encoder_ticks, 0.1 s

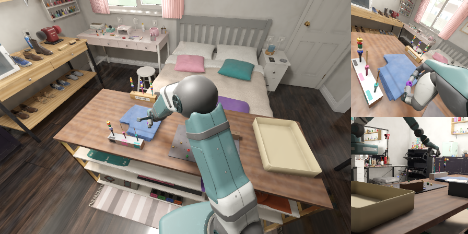R joints -20 37 106 -2 24, 603 233 1008, 0 25 -97, 100 2 1, 3, tips 18 33 106, 18 58 108, 7 45 62. Torso joints 722. Base. Head -8 47. Camera -7 162 1677, 69 -10 -72, -14 -99 0
1820,2467,3256,2025,2319,3,18,33,106,18,58,108,7,45,62,722,0,0,2048,1956,2578

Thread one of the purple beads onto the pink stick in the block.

1778,2502,3168,2073,2325,0,18,38,103,20,51,104,7,45,63,722,0,0,2048,1956,2578
